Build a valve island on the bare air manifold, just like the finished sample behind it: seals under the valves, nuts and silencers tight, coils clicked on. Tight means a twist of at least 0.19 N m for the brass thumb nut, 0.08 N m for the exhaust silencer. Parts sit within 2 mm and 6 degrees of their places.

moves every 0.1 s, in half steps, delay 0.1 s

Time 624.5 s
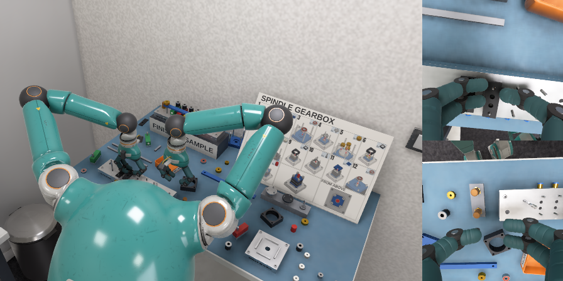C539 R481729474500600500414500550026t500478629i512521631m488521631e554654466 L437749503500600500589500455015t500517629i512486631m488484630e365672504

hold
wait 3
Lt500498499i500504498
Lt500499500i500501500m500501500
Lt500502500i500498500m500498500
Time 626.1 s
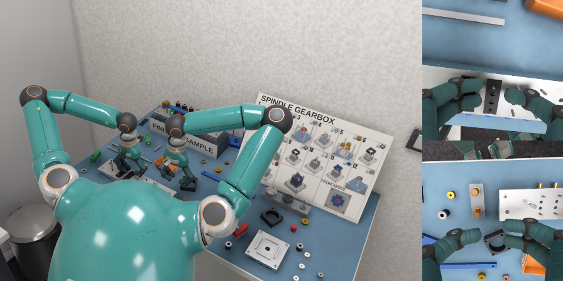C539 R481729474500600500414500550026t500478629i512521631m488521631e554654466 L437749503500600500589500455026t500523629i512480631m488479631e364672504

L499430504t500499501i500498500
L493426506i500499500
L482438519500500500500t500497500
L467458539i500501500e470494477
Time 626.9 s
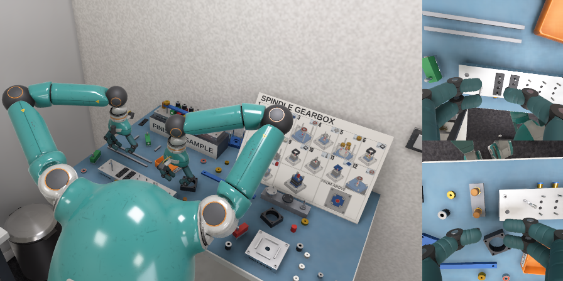C539 R481729474500600500414500550026t500478629i512521631m488521631e554654466 L424730518500600500589500455026t500522630i512479631m488479631e352670494

L430496584
L443496566
L464496542
L484498517502500501500
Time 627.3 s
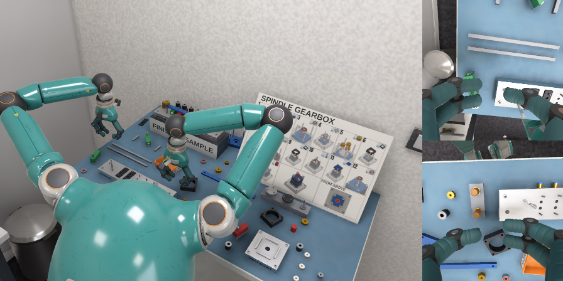C539 R481729475500600500414500550026t500478629i512521631m488521631e554654466 L410729534500600500589500455026t500522630i512479631m488479631e348673493

hold
hold
hold
hold
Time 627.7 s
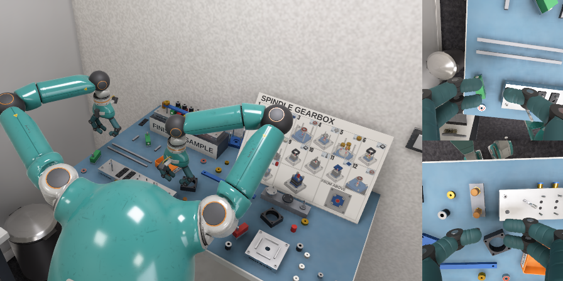C539 R481729474500600500414500550026t500478629i512521631m488521631e554654466 L409729535500600500589500455026t500522630i512479631m488479631e348673492

B500501497
B498506489
B496513477
B494519464
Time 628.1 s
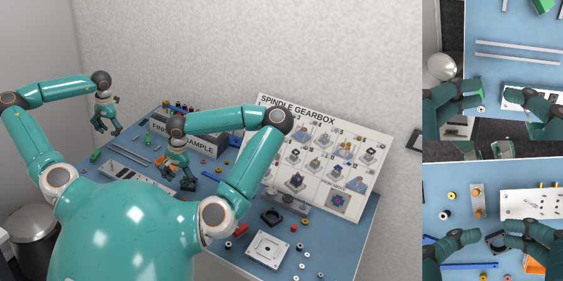C539 R481729473500600500415500553026t500478629i512521631m488521631e553654462 L412729536500600500588500452026t500522630i512479631m488479631e349673496

B493525453
B492529445
B492532439
B491534435
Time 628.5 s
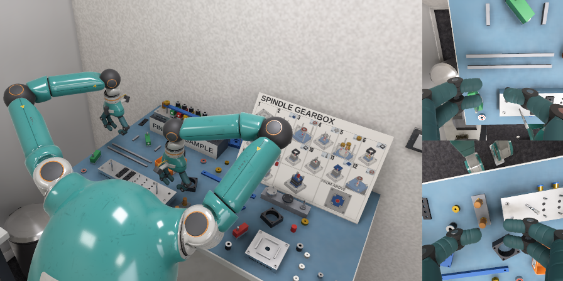C539 R479729468500600500423500564026t500478629i512521631m488521631e551654450 L419729540500600500580500441026t500522630i512479631m488479631e351673506

B491536432
B491535434
B492533439
B492530444
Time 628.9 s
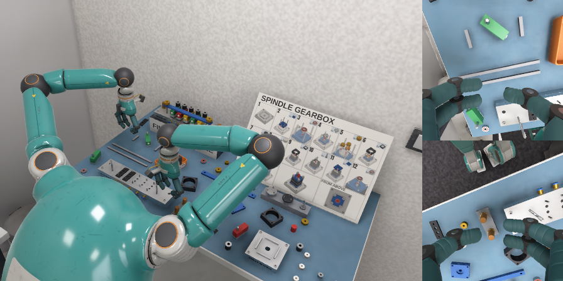C539 R476729462500600500437500578026t500478629i512521631m488521631e542654430 L431729544500600500567500426026t500522630i512479631m488479631e358673524

B493525451
B494520460
B496514473
B498508485
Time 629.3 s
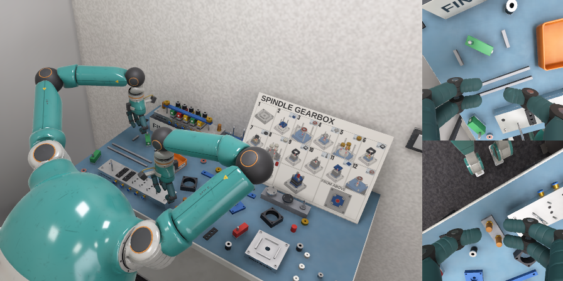C539 R472729457500600500449500586026t500478629i512521631m488521631e532654414 L440729546500600500556500417026t500522630i512479631m488479631e366673538

hold
hold
hold
L500500500
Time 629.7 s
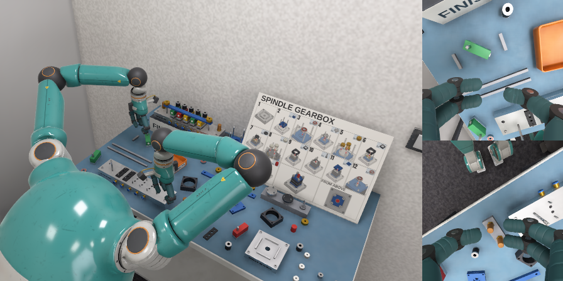C539 R473729457500600500450500587026t500478629i512521631m488521631e532654413 L441729546500600500555500416026t500522630i512479631m488479631e366673539

hold
hold
hold
R529512488500494500500t500499500i500501500m500501499
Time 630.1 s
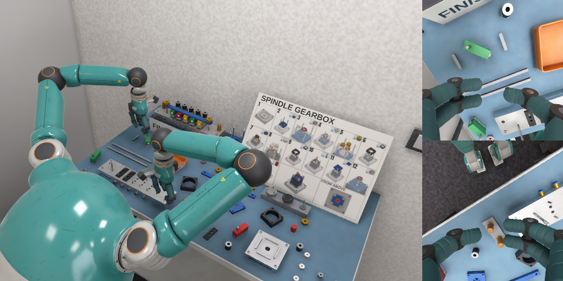C539 R473729457500600500450500587026t500478629i512521631m488521631e532654413 L441729546500600500555500416026t500522630i512479631m488479631e366673539

R562526475500486500500
R587536466500482500500
R597540461500478500500e548548407
R601542459500476500500e538550399
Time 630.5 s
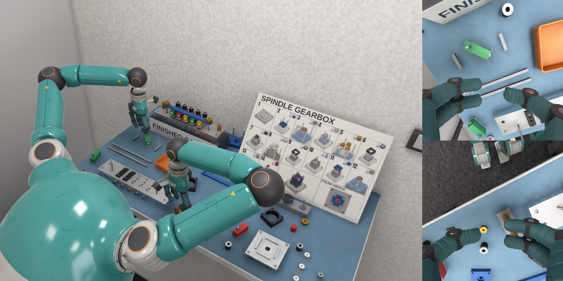C539 R489736451499600500439499580028t500477630i512522631m488522630e541663398 L441729546500600500555500416026t500522630i512479631m488479631e366673539

R598542460501478498500e528548399
R590542463501480498500e517542410
R575538470501484498500
R551540480498488499500
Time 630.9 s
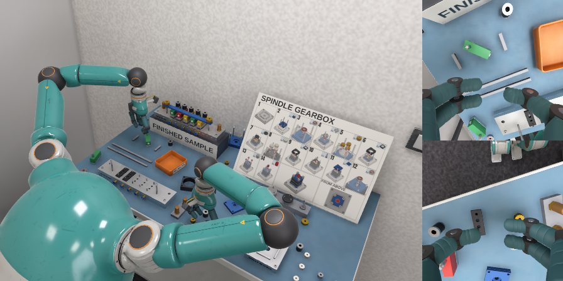C539 R509745443499600501428499570028t500477630i512522631m488522630e546673378 L441729546500600500555500416026t500522630i512479631m488479631e366673539

R525542491498494499500
R510526497
R503508499
hold
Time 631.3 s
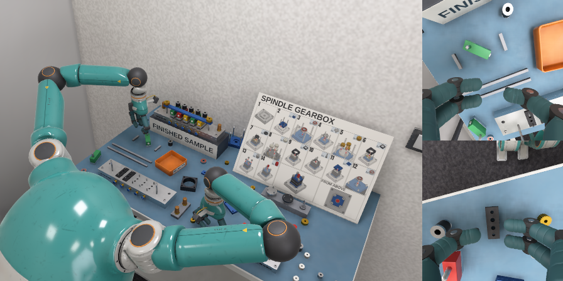C539 R512751441500600500426500568028t500477630i512522631m488522630e547676376 L441729546500600500555500416026t500522630i512479631m488479631e366673539

hold
R501514503501498498500
R502528505501496498500
R500534504
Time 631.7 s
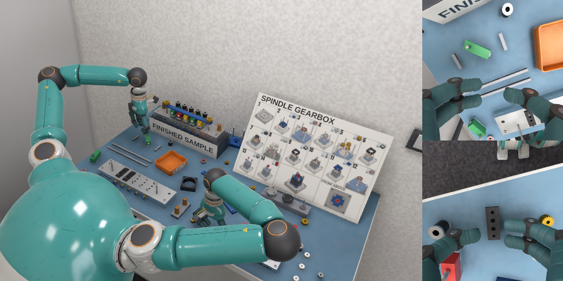C539 R512753442500600500426500567028t500477630i512522631m488522630e547676377 L441729546500600500555500416026t500522630i512479631m488479631e366673539

R501530503
R500516500
hold
hold
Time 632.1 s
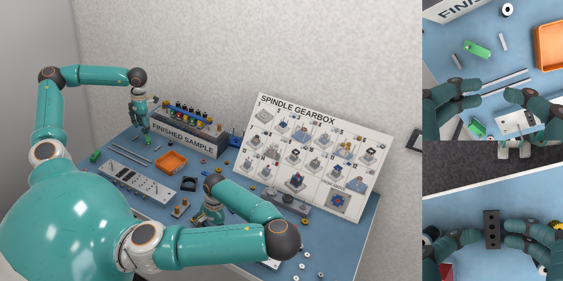C539 R512758442500600500425500567028t500477630i512522631m488522630e548678379 L441729546500600500555500416026t500522630i512479631m488479631e366673539

R500504500
R500506500
R500500500
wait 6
Rt500505500i500496500m500496500
Rt500506500i500495500
Rm500496500
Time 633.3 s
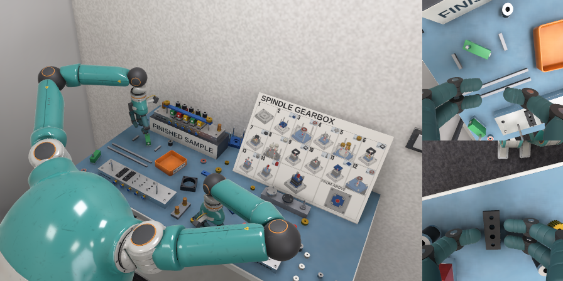C539 R512758442500600500425500567024t500479629i512520630m488520630e548678379 L441729546500600500555500416026t500522630i512479631m488479631e366673539

Rt500503500i500495500m500496500
Rt500502500i500495500m500496500
Rt500502500m500496500
Rt500498500i500501500m500496500
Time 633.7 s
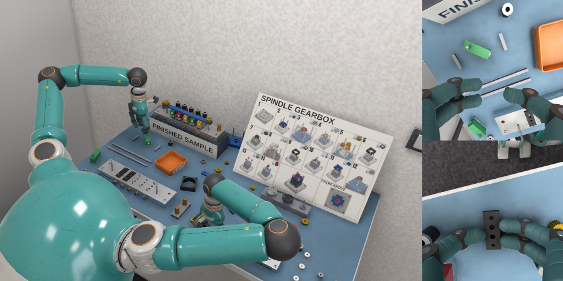C539 R512758442500600500425500567016t500483629i512516630m488516630e548678379 L441729546500600500555500416026t500522630i512479631m488479631e366673539

Rt500500499i500499499m500499500
Rt500502498i500498499m500499499
Rt500503498
Rt500503499i500497499m500499499
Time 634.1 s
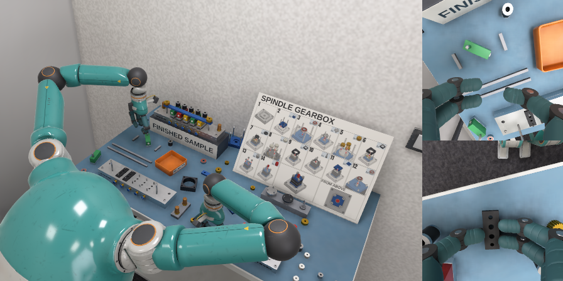C539 R512758442500600500425500567015t500483628i512515630m488515630e548678379 L441729546500600500555500416026t500522630i512479631m488479631e366673539

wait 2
R500494500
R500482500
R499460502
R493444506t500504499i500497499m500497499
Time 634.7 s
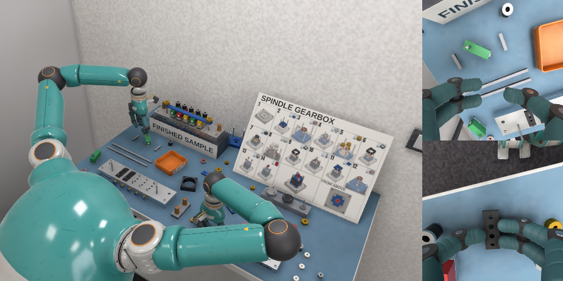C539 R512753442500600500425500567014t500483629i512514630m488514630e547677378 L441729546500600500555500416026t500522630i512479631m488479631e366673539

R473442519500498500500i500496499
R448448537500494500500
R424456560500494500500m500496499e488462601
R407458575500494500500t500505497i500496498e475456626
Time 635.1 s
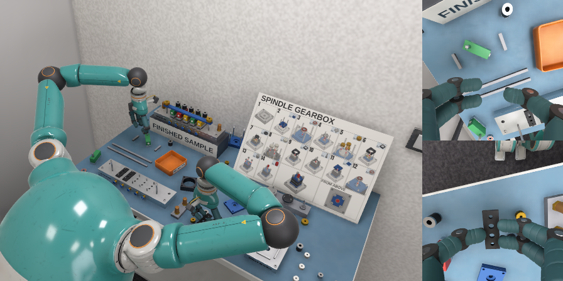C539 R502742450501600501423500564014t500483630i512514631m488514630e546670390 L441729546500600500555500416026t500522630i512479631m488479631e366673539

R400462578500492500500e462458631
R398464578499492502500e451466627
R398466578499492502500e440468618
R398470578502492501500e432474611
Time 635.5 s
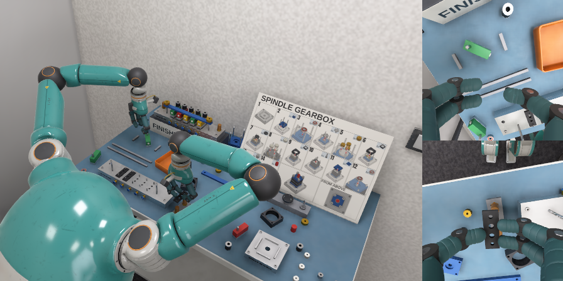C539 R480734467500600500420501560014t500483630i512514631m488514630e535662418 L441729546500600500555500416026t500522630i512479631m488479631e366673539

R400478578502492501500e426484604
R402488577499494502500e421490595
R409504571499494502500
R416518565502494501500
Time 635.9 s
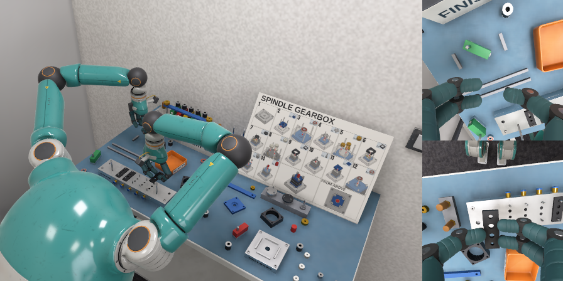C539 R458731483500600499417501556014t500483630i512514631m488514630e518660439 L441729546500600500555500416026t500522630i512479631m488479631e366673539

R422536559502494501500
R431550554502494501500e437530561
R453558537e455528542
R474556522502498501500e476526527
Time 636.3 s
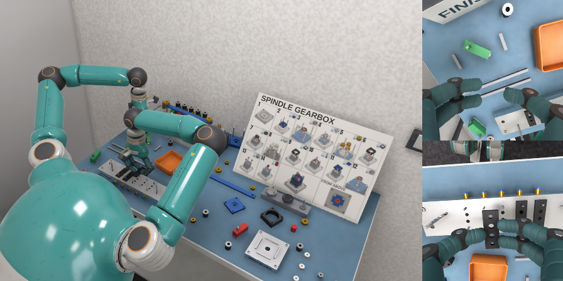C539 R444741494500600499415501553014t500483630i512514631m488514630e504666453 L441729546500600500555500416026t500522630i512479631m488479631e366673539

R493534508
R499512502
hold
hold
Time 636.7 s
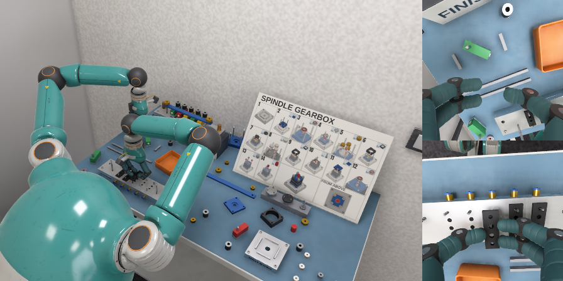C539 R443746495500600500415500552014t500483630i512514631m488514630e503668454 L441729546500600500555500416026t500522630i512479631m488479631e366673539

hold
R500504500
R497508501
R497510501500498500500
R497510501
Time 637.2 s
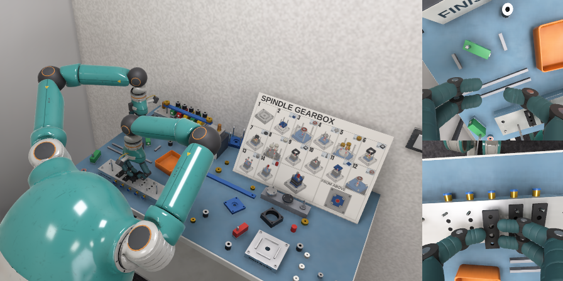C539 R442746495500600500415500552014t500483630i512514631m488514630e503669455 L441729546500600500555500416026t500522630i512479631m488479631e366673539

R499510502
R500510500
R500510500
R500510500
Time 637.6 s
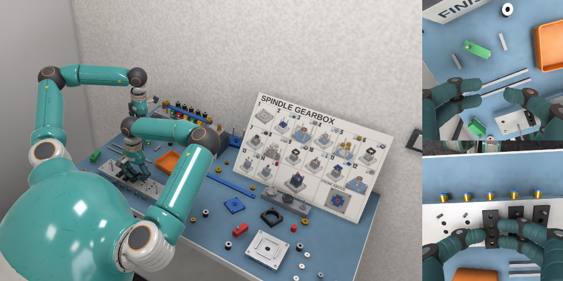C539 R442749496500600500414500551014t500483630i512514631m488514630e503670455 L441729546500600500555500416026t500522630i512479631m488479631e366673539

R500510500
R500510500
R500510500
R500508500
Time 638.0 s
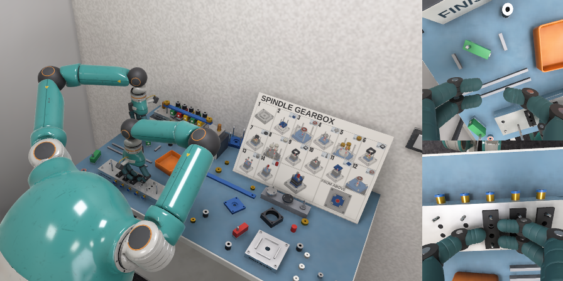C539 R442751496500600500414500551014t500483630i512514630m488514630e503671456 L441729546500600500555500416026t500522630i512479631m488479631e366673539

R500500500
hold
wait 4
Rt500503499i500497499m500497499
R502500501t500501500i500499500m500499500
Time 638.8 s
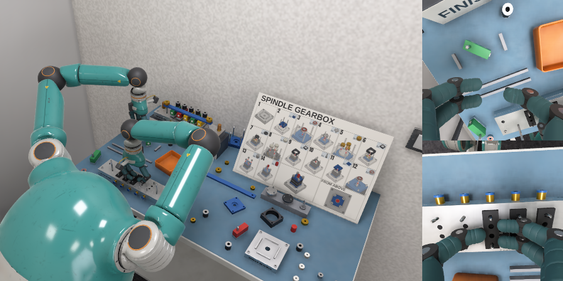C539 R442751496500600500414500551014t500483630i512514630m488514630e503671456 L441729546500600500555500416026t500522630i512479631m488479631e366673539

Rt500499500i500501500m500501500
Rt500497500i500503500m500503500
Rt500496500i500504500m500505500
Rt500495500i500506500m500507500
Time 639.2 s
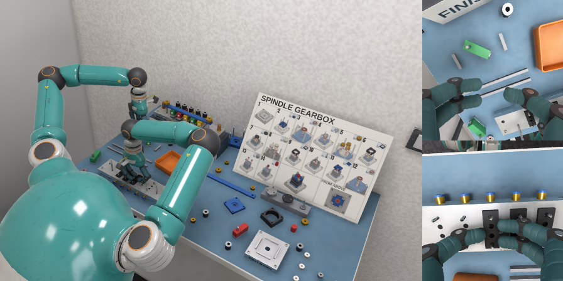C539 R442751496500600500414500551015t500482630i512515630m488514630e503671456 L441729546500600500555500416026t500522630i512479631m488479631e366673539

Rt500497500i500505500m500507501
Rm500506501
Ri500503500m500505501
hold
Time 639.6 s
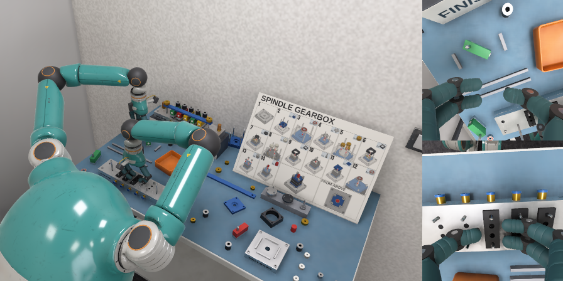C539 R442751496500600500414500551026t500477630i512520630m488521630e503671456 L441729546500600500555500416026t500522630i512479631m488479631e366673539

R499492502 L494502504500494500500t500506500i500494500m500494500
R500464500t500501500i500501501m500503501 L477504514500472500500t500513502i500486504m500486504
R507440499m500500501 L460504525502450501500t500515509i500478515m500478516
R522438498m500498500 L449506536501432503500t500521515m500482514
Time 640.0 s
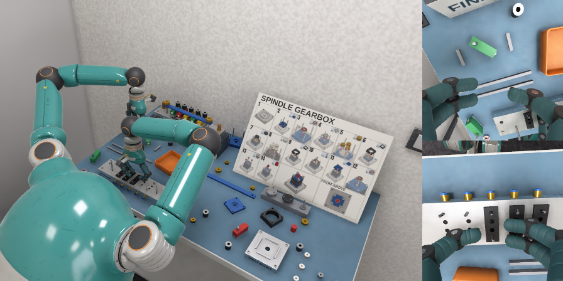C539 R443744496500600500414500552028t500478630i512522631m488523631e504668454 L436729549500600501570501429049t500533633i512466637m488466637e362674538

R545450496i500499500 L447508546501424503500
R574468493e552486461 L451508553501422503500i500493503m500493503
R598478492e565490451 L459508559501422503500
R613482492e572498443 L471508566499420504500m500497501
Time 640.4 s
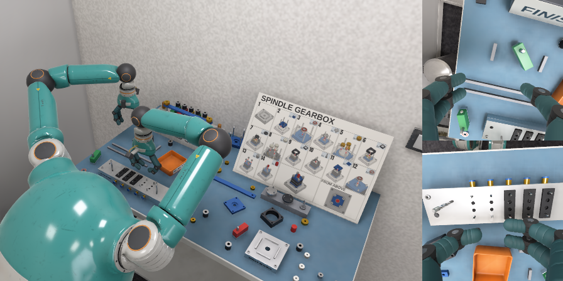C539 R457736495500600500414500551026t500478630i512521631m488522631e514665446 L425731560497600501598503479078t500549646i512453646m488453646e356676537

R620484490e572504438 L487508570499420504500t500500499i500499500
R620486492e565508440 L505508569501422503500
R620482492e557506439 L518508568501422503500t500501500
R616482490e550508440 L529512561499428502500
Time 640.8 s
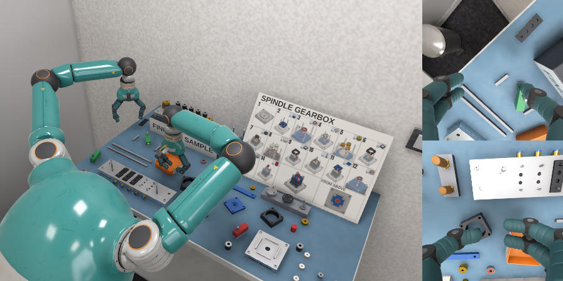C539 R480733493500600500414500551026t500478630i512521631m488522631e526666436 L425732573496600498595504531079t500549645i512452647m488452647e360676538

R610484490e541508445 L535518557499430502500e567502516
R588488495 L541526553499430502500e570502513
R562492495 L540538544499436502500e566514513
R531496497 L530550532499454502500
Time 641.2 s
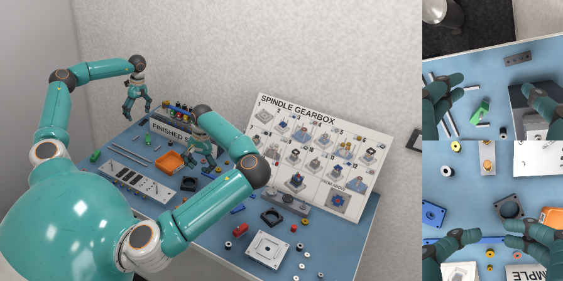C539 R502729491500600500414500552026t500478630i512521631m488522631e535668424 L433737585496600494566507575080t500549645i512452647m488452647e374677542

L517548517502474501500
L506528507502488501500
hold
R500500500
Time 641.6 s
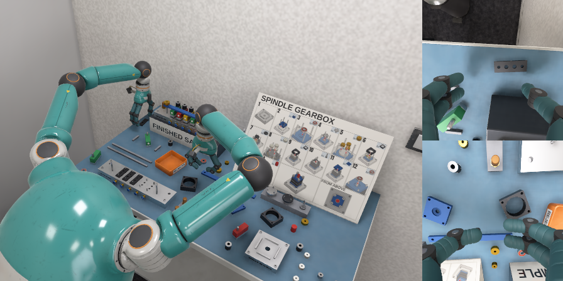C539 R504729491500600500414500551026t500478630i512521631m488522631e536668423 L436745588496600494552508585080t500549645i512452647m488452647e381681544

hold
hold
L499504502
L499510502501500498500
L499512502
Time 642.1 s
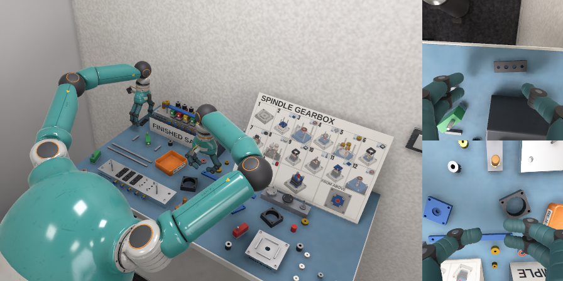C539 R504729491500600500414500552026t500478630i512521631m488522631e536668423 L436746588496600494552507585080t500549645i512452647m488452647e381681544

L499512502
L499512502500502500500
L498512499
L498510499
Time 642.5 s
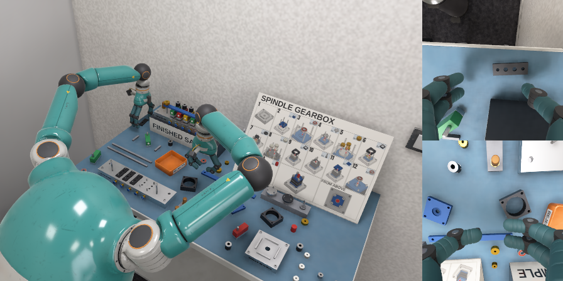C539 R504729491500600500414500552026t500478630i512521631m488522631e536668423 L435749588496600494553507585080t500549645i512452647m488452647e381682544

L499510502
L499512502
L500512500
L500512500
